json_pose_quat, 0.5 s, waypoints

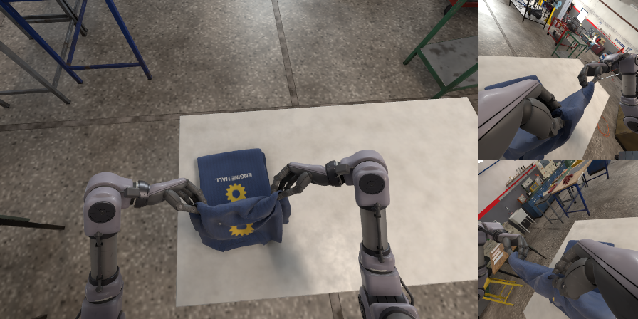R 338 -113 295, -60 69 -40, 80 49 -36, 1, tips 14 43 122, 21 58 125, 5 60 125, -11 51 121, -30 54 109. L 306 97 295, -60 -69 -40, -80 49 35, 0, tips 14 -44 122, 22 -60 126, 5 -59 126, -11 -54 123, -29 -52 109. Base. Camera 216 -2 881, 36 -2 -93, -4 -100 0
{"right": {"position": [0.338, -0.113, 0.295], "rotation": [0.535, -0.490, -0.677, -0.123], "gripper": 0.001, "thumb": [0.014, 0.043, 0.122], "index": [0.021, 0.058, 0.125], "middle": [0.005, 0.060, 0.125], "ring": [-0.011, 0.051, 0.121], "little": [-0.030, 0.054, 0.109]}, "left": {"position": [0.306, 0.097, 0.295], "rotation": [0.534, 0.488, -0.678, 0.124], "gripper": 0.000, "thumb": [0.014, -0.044, 0.122], "index": [0.022, -0.060, 0.126], "middle": [0.005, -0.059, 0.126], "ring": [-0.011, -0.054, 0.123], "little": [-0.029, -0.052, 0.109]}, "base": [0.000, 0.000, 0.000]}

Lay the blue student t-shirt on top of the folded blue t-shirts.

{"right": {"position": [0.400, -0.105, 0.225], "rotation": [0.635, -0.622, -0.451, -0.080], "gripper": 0.000, "thumb": [0.021, 0.078, 0.101], "index": [0.019, 0.037, 0.115], "middle": [0.005, 0.047, 0.120], "ring": [-0.011, 0.048, 0.119], "little": [-0.030, 0.055, 0.109]}, "left": {"position": [0.369, 0.104, 0.226], "rotation": [0.635, 0.611, -0.469, 0.061], "thumb": [0.021, -0.077, 0.102], "index": [0.020, -0.034, 0.114], "middle": [0.005, -0.045, 0.119], "ring": [-0.011, -0.050, 0.121]}}
